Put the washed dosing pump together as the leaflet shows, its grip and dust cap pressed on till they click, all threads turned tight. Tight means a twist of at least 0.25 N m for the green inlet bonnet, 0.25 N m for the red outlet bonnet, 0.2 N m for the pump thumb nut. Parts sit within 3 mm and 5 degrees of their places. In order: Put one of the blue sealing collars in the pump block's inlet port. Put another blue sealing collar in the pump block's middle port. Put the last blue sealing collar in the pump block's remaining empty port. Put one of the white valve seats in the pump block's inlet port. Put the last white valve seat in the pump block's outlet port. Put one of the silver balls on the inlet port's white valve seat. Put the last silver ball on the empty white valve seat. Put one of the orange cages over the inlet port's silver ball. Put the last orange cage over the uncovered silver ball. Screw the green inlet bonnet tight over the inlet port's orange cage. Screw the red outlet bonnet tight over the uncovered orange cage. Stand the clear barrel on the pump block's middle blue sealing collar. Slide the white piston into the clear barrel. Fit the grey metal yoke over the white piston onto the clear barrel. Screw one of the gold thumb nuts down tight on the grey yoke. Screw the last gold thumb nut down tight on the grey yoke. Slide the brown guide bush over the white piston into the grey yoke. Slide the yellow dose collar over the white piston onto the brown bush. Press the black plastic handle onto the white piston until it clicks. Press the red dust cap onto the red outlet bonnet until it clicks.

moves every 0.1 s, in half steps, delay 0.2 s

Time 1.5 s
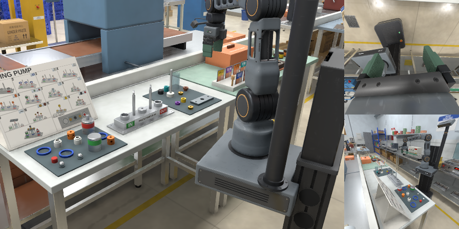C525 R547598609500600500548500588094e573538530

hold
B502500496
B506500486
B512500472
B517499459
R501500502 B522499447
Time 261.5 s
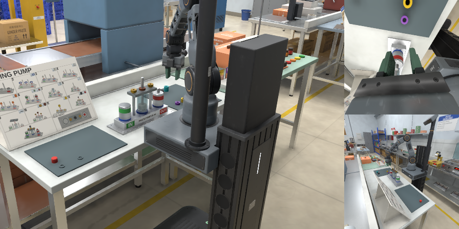C525 R512649666499600500593501463037e527545608

R543586545
R524568527502498499500
R509542511
R501520502
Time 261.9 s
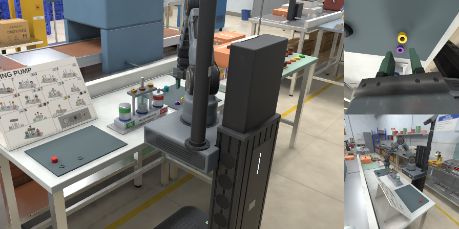C525 R523668678499600500593500463037e529555624

hold
hold
hold
hold
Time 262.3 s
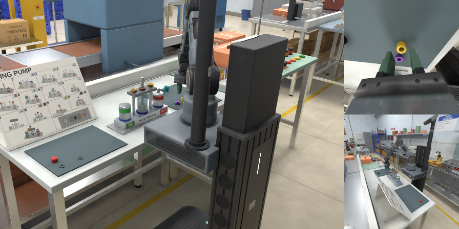C525 R523672679500600500593500464037e529556625

R500508500
R500520500
R500534500
R500540500
R500534503
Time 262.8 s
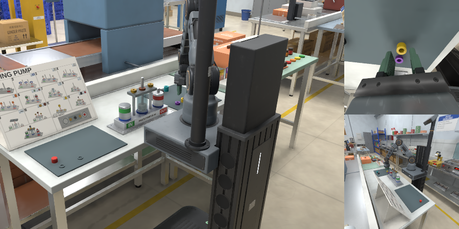C525 R523674679500600500593500464037e529558628

R500524500
R500514500
hold
R500500500
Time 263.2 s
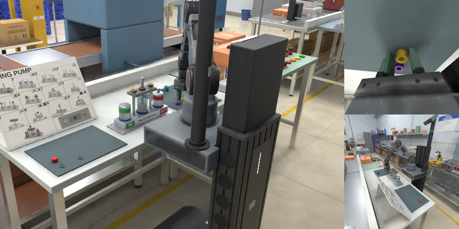C525 R523681679500600500593500464037e528562631

R500498500500500500483
hold
R500500500
hold
hold
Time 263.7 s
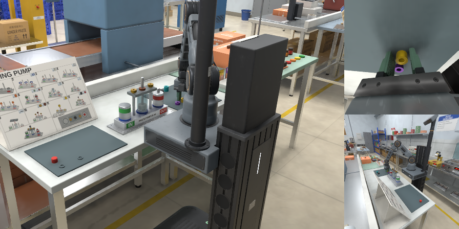C525 R523681679500600500593500464037e528562631

hold
hold
hold
hold
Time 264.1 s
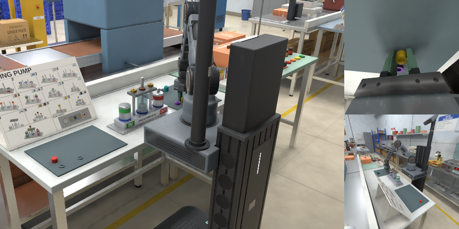C525 R523681679500600500593500464025e528562631

hold
R500480500
R499454498
R492422491500498500500
R482398481500496500500
R461390459499490498500
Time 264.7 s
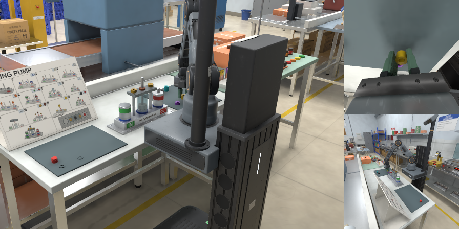C525 R523672678500600501593500464025e529556625

R443392441499484498500
R430398428498478501500
R428402425498476501500
R425404422498474501500
